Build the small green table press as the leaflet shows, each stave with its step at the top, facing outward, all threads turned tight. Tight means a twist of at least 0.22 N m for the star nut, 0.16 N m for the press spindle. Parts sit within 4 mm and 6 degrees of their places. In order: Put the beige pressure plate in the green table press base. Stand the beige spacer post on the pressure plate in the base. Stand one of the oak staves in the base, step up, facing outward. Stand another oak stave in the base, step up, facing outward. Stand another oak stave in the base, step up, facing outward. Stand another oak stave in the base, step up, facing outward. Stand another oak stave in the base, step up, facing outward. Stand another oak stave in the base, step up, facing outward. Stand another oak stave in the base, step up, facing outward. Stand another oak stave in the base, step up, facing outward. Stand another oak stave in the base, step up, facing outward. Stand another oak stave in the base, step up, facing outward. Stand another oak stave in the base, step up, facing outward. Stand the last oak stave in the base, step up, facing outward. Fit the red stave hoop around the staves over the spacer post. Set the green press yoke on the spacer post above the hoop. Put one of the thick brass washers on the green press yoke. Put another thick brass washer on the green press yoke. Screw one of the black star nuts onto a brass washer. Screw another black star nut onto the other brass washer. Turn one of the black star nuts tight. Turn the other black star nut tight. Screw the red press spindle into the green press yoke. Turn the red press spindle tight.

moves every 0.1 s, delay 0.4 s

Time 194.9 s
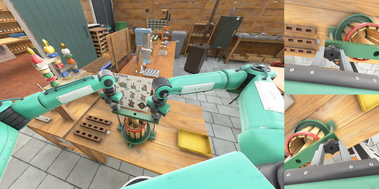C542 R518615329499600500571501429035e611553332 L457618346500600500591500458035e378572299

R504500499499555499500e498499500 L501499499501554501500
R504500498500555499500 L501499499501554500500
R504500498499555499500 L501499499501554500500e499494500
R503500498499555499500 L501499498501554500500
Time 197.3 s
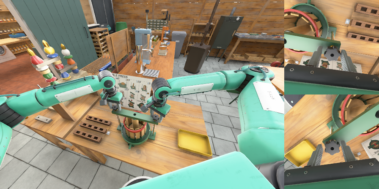C542 R518616329500600499420500560047e611554332 L457618346500600500401500517047e377566298

R500499499500455500500 L500499499500446500500
R499499499500455500500 L500498499500445500500
R499500498500455500500 L500500499500445499500
R500499499500455500500 L499499499500445499500e502503501
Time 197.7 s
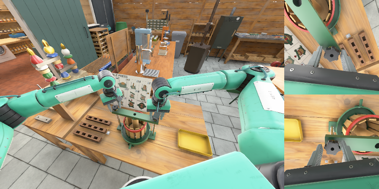C542 R519615329500600500400500497047e611553332 L457617346500600500420500440047e377567298

R500499499500455500500 L499500498500445500500
R500499499500456501500e501499499 L500499498500445500500
R500499499500456501500 L500499499500445499500
R500499499500455500500 L500499499500445499500e501503500
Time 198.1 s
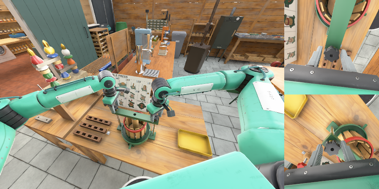C542 R518616329500600500423500436047e610554333 L457618346500600500489500401047e377569298

R499499498500455500500 L499499499499445500500
R499499499500456500500 L500499499499446500500
R500500499500456500500 L500500499500446499500
R500499499500455501500 L500499499500445499500e501504500
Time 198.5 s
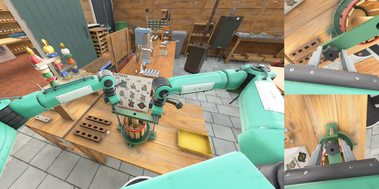C542 R518615329500600500479500402047e611553332 L457617346500600500565500424047e377570298

R500499498500455501500 L500499498500445500500
R500499498500455500500e500498500 L500499499500445500500
R500500499500455500500 L500500499500445499500e500506499
R499499499500456500500 L499499499500445499500
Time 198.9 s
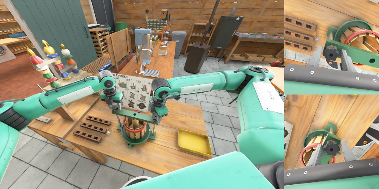C542 R518616329500600500544500410047e610554332 L457618346500600500600500495047e377572298

R499499499500456500500 L499498499500445500500
R500500498500455500500 L500501498500445500500
R500499499500458500500 L500499499500449500500
R500499499500474500500 L500499499500468500500
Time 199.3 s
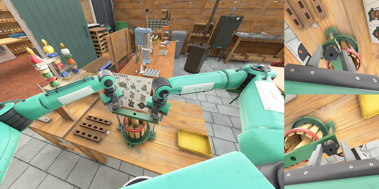C542 R518615329500600500590500457047e611553332 L457618346500600500572500570047e378574298

R499499499
R499499499500499500500
hold
hold
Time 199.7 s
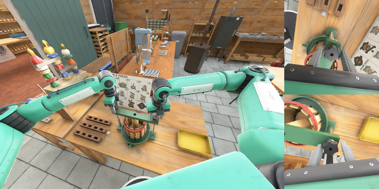C542 R518616329500600500598500517047e611554332 L457618346500600499504501600047e378577298

R499499498500505500500
R499499498500509500478 L500499498500500500478
R499499498501507500500
hold
hold
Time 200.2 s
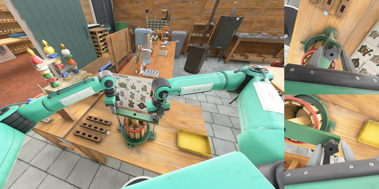C542 R518616329500600500598500520047e611554332 L457618346500600500500500600047e379578298

R500499499500503500500 L500499498500504500500
R500499499500521500500 L500499498500522500500e498495500
R500499499500540500500e500498500 L500499498500542500500
R500499499500549500500 L500499499500553500500
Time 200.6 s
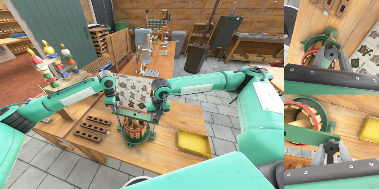C542 R518616328500600500599500512035e611554332 L457618346500600500500500600035e379578298

R500499499500550499500 L500499499500555500500
R500499499500550499500 L500499499500555500500e498492500
R500499499500550499500 L500499499501555500500
R501499499500550499500e498499501 L500499499501554500500
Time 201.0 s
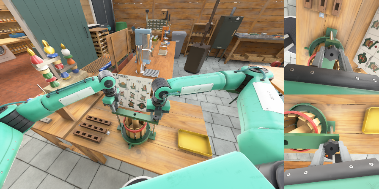C542 R518615329500600500598500482035e611554332 L457618346500600500532500595035e378576298

R501499499500550499500 L500499499501554500500
R501499498500551499500e499498501 L500499499501555501500
R501499498500551499500 L501499499501555501500
R501499498499550499500 L501499499501555500500
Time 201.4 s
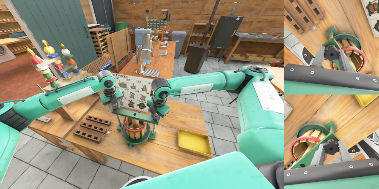C542 R518616329500600500560501420035e610554333 L457618346500600499591500542035e378573298

R501499498499550500500e500499500 L501499499501555500500
R501499498500550500500 L501499499501554501500e500494501
R501499498500550500500 L501499499501554501500
R501499498500551500500 L502499499501555500500
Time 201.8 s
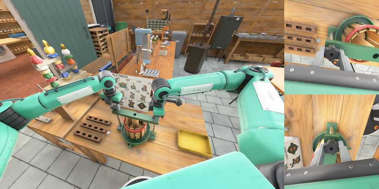C542 R518616329500600501489501401035e611554333 L457618346500600499593500463035e377572298

R501499497499551500500 L502499499501555500500
R500499497499550500500e498499501 L502499499501555500500e500495501
R500499497500550500500 L502499498501555500500
R500499497500550500500 L502499498501555500500
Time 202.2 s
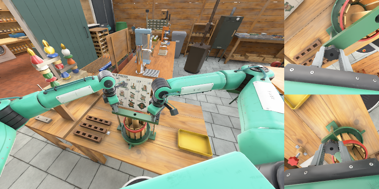C542 R518616329500600501425500434035e611553332 L456618346500600499537499407035e377569298

R500499497499549500500 L502499498501554500500
R500499497499545500500e498499501 L502499498501549500500e499498500
R500499497500540500500 L502499498501543500500
R500499497500533500500 L502499498501536500500
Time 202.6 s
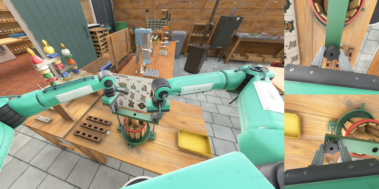C542 R518616329500600500400500504035e611553332 L456618346500600499458499409035e377568298

R500499497500527500500 L502499498501530499500
R500499498499521500500 L501499497501523499500
R500499498499516500500 L501499497501517500500
R500499498500509500500 L501499498500510500500
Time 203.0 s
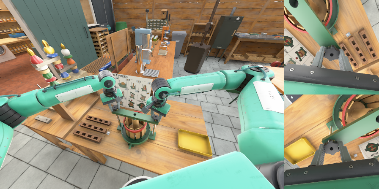C542 R518616329500600500424500565035e611553332 L456618346499600499408499460035e377567298

R500499498500504500500
hold
hold
R500499498500502500516 L501499498500501500516
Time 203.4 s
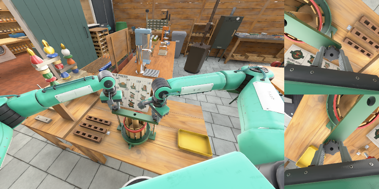C542 R518616329500600500447500585035e611554332 L456618346500600500400500493035e377567298

hold
hold
hold
R499500499
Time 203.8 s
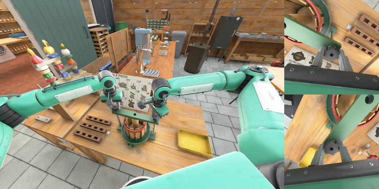C542 R518616329500600500449500586036e611554332 L456618346500600500400500495037e377567298

hold
hold
hold
R500489499 L500490498e499493500
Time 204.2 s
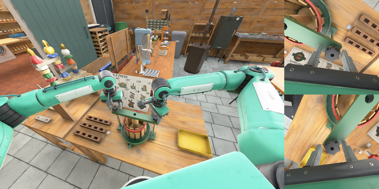C542 R518616329500600500450500587051e610554333 L457618346500600500400500496051e377567299

R500480501500499500500 L498481497e497488499
R504481512500497500500 L490479492
R508489524500493500504e506496495 L481483484
R511496537500484500500e509498494 L471485477
R513502545500475500504 L463485472
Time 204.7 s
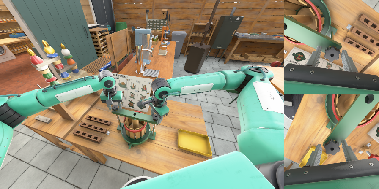C542 R518615328500600500450500587051e611553332 L457617346500600500400500496051e377566299

R514509547500471500500 L459487471
R514516546501470500506 L459490471
R513524544501470500500 L462494470
R511529542501469500507 L466497472
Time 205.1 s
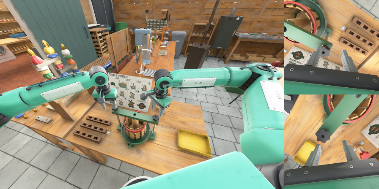C542 R521610339500600499440500580055e613551330 L449609341500600500400500496051e369561293

R510531540501469500500e492511506 L475498478e480497471
R509531540501470500503 L484498485
R510529541501470500500 L492499492
R510528543501471500500
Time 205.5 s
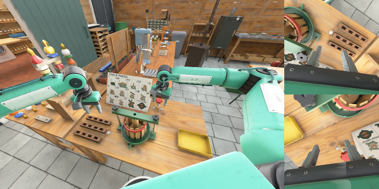C542 R527616359500600499412500547065e615555329 L432605329500600500400500496051e355560277

R509526541501477500500
R507525536501485500500
R504520526501492500500
R502514516
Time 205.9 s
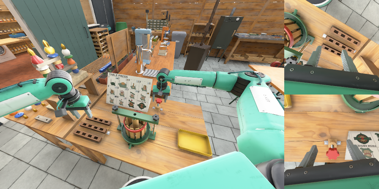C542 R532629377500600499400500503075e612560332 L424604322500600500400500496051e349560268

R501506507
hold
hold
hold
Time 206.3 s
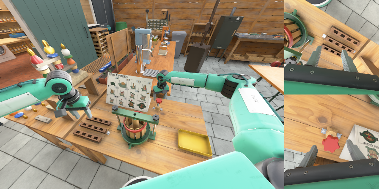C542 R535640392501600499402500478075e606565335 L424605322500600500400500496051e349560267

hold
hold
L501499499
hold
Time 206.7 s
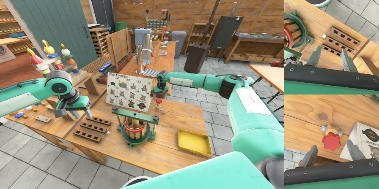C542 R535641394501600499402500478075e605566336 L424604322500600500400500496051e349560268

R500499499
L500500499
hold
R500501499
R500509499 L500499499
R500517499500499500500
R500518499
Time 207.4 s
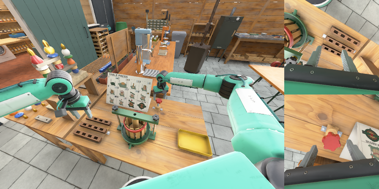C542 R535641394501600500402500478075e605566336 L424605322500600500400500496051e349560268

R500515500501499501500
R500509499
R501504498
R500500499
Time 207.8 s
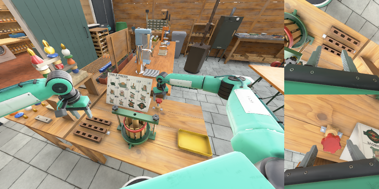C542 R535645394501600499403500478075e604568336 L424605322500600500400500496051e349560268

hold
R500499499500500500463
R500499499
hold
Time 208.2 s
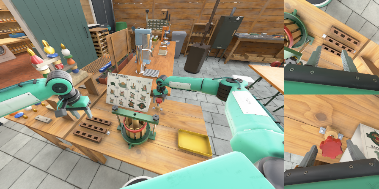C542 R535650394500600500403500477075e604570336 L424605322500600500400500496051e349560268

hold
hold
hold
R500485499e497491503
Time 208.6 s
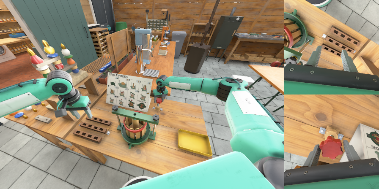C542 R535650394500600500403500477050e604570336 L424605322500600500400500496051e349560268

R500472499500499500500
R498465498500495500500
R497466495500488500500
R493469491500478500500
R489473488500469500500
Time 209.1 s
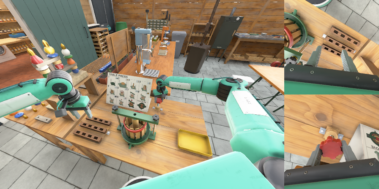C542 R535649394500600500403500477050e604569336 L424605322500600500400500496051e349560268

R486477486500465500500
R485477485500464500500
R486478484500464500500
R486478485500464500500
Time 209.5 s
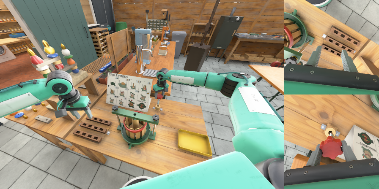C542 R534635393500600500409500459050e606563335 L424605322500600500400500496051e349560268

R486479484500465500500
R485479484500465500500e492489504 Le501501502
R485479484499464500500
R485479483499464500500
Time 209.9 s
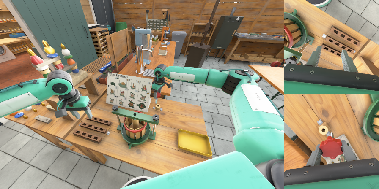C542 R528626387500600501442500418050e605559336 L424605322500600500400500496051e349560268

R484480483500464500500
R484481483500465500500
R484481482500465500500
R485481482500464500500
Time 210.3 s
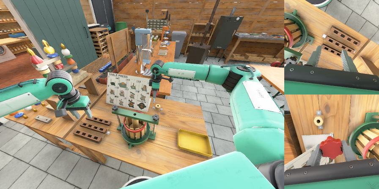C542 R521617380500600500492500400050e603555337 L424605322500600500400500496051e349560268

R484482482500464500500e489491504
R484483482500464500500
R484483481500464500500
R484483480499465500500
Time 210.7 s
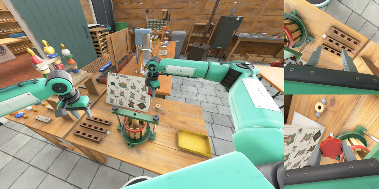C542 R514609373500600500544500410050e601552338 L424605322500600500400500496051e349560268

R484484480499465500500
R484485480500464500500
R484486479500464500500e488494504
R484487478500465500500e487494504
